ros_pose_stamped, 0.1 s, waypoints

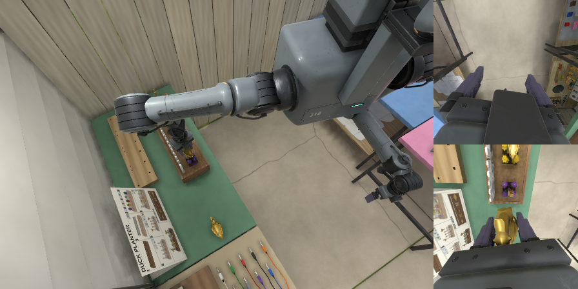R -93 -523 1082, 0 1 -100, -49 87 1, 46. L 300 300 978, 0 0 -100, 0 -100 0, 94. Base. Camera 456 -423 2117, -46 4 -89, 20 98 -6
right_pose: {position: {x: -0.0927, y: -0.5235, z: 1.0821}, orientation: {x: 0.253, y: -0.967, z: -0.004, w: 0.001}}
right_gripper: {position: 0.0460}
left_pose: {position: {x: 0.3001, y: 0.2997, z: 0.9777}, orientation: {x: 1.000, y: 0.000, z: 0.001, w: 0.001}}
left_gripper: {position: 0.0940}
base: {forward: 0.0000, left: 0.0000, turn_left: 0.000}

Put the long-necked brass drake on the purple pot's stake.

right_pose: {position: {x: -0.1115, y: -0.5187, z: 1.0845}, orientation: {x: 0.185, y: -0.983, z: -0.004, w: 0.001}}
right_gripper: {position: 0.0360}
left_pose: {position: {x: 0.2999, y: 0.3002, z: 0.9775}, orientation: {x: 1.000, y: 0.000, z: 0.001, w: 0.001}}
base: {forward: -0.0001, left: 0.0000, turn_left: 0.000}
